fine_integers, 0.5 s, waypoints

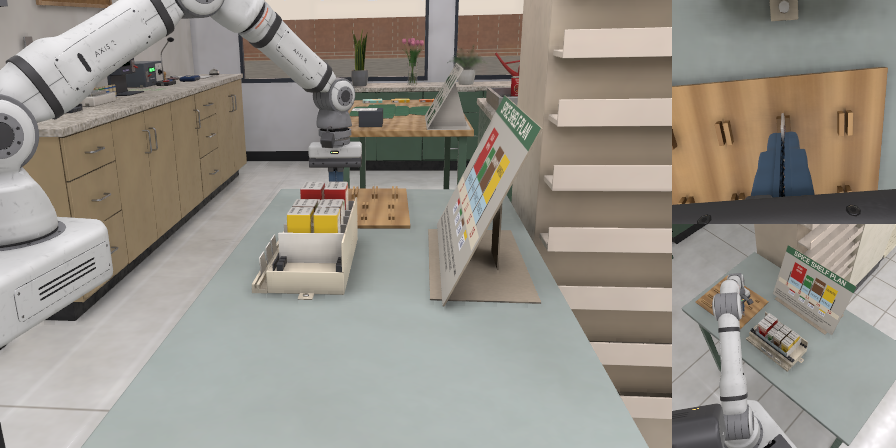R 595 -381 55, 0 0 -100, -18 98 0, 1. Base. Camera -710 -741 418, 92 26 -30, 26 -97 -2
59482,-38131,5506,-2880,31263,-41,121,0,0,0

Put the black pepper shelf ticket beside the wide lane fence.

54053,-36019,11170,-2809,31260,-312,21,4,-3,3
